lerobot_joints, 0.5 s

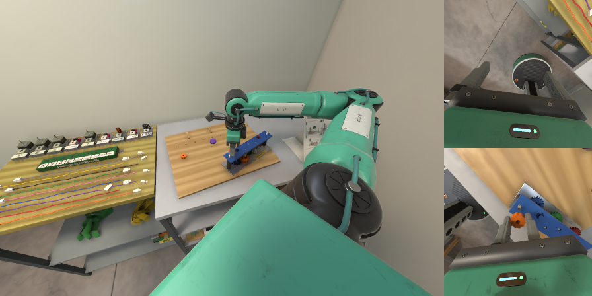R joints 100 88 -98 133 -88 91 7, 383 -400 147, 0 0 -100, 62 -78 0, 28. L joints 111 57 -96 109 104 -97 52, 535 299 266, 0 0 -100, 0 -100 0, 110. Torso joints 634. Base. Head -46 44. Camera 112 -59 579, 50 -51 -70, -72 -70 0
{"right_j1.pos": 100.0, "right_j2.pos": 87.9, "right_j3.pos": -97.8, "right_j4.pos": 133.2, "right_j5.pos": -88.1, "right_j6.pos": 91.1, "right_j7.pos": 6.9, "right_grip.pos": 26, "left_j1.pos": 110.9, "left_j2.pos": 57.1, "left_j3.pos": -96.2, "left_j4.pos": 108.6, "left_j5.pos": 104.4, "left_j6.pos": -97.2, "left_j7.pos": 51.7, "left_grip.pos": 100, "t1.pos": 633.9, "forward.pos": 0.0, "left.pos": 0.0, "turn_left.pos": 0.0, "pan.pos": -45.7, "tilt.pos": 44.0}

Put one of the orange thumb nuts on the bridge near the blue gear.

{"right_j1.pos": 99.4, "right_j2.pos": 86.8, "right_j3.pos": -98.0, "right_j4.pos": 132.1, "right_j5.pos": -88.7, "right_j6.pos": 90.3, "right_j7.pos": 7.0, "right_grip.pos": 17, "left_j1.pos": 110.9, "left_j2.pos": 57.1, "left_j3.pos": -96.2, "left_j4.pos": 108.6, "left_j5.pos": 104.4, "left_j6.pos": -97.2, "left_j7.pos": 51.7, "left_grip.pos": 100, "t1.pos": 633.9, "forward.pos": 0.0, "left.pos": 0.0, "turn_left.pos": 0.0, "pan.pos": -45.6, "tilt.pos": 44.0}
